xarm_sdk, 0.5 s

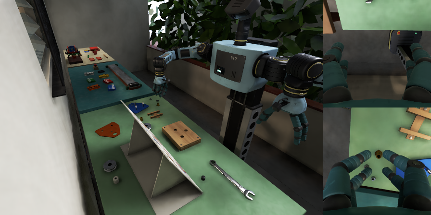R 381 -313 103, 0 0 -100, 97 26 0, 19, tips 19 -17 131, 19 18 131, -19 18 131, -19 -18 131. L 303 420 246, 0 0 -100, 0 -100 0, 112, tips 19 66 131, 19 -66 131, -19 -66 131, -19 66 131. Base. Camera 891 639 620, -41 -76 -50, -87 49 -2
right.set_servo_cartesian([381.4, -313.0, 102.6, 179.9, -0.2, 105.1])
right.set_gripper_position(145)
right.move_thumb(18.6, -17.4, 131.0)
right.move_index(18.6, 17.9, 131.2)
right.move_middle(-18.6, 17.8, 131.2)
right.move_ring(-18.6, -17.9, 131.2)
left.set_servo_cartesian([302.6, 420.3, 245.9, -179.9, 0.1, 0.0])
left.set_gripper_position(850)
left.move_thumb(18.6, 66.1, 131.0)
left.move_index(18.6, -66.1, 131.0)
left.move_middle(-18.6, -66.1, 131.0)
left.move_ring(-18.6, 66.1, 131.0)
base.move(0.0, 0.0, 0.0)

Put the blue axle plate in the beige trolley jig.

right.set_servo_cartesian([380.6, -310.8, 99.1, 179.9, -0.2, 111.6])
right.set_gripper_position(142)
right.move_thumb(18.6, -17.6, 131.0)
right.move_index(18.6, 17.3, 130.6)
right.move_middle(-18.6, 17.3, 130.6)
right.move_ring(-18.6, -17.3, 130.6)
left.set_servo_cartesian([302.4, 420.2, 245.9, -179.9, 0.0, 0.0])
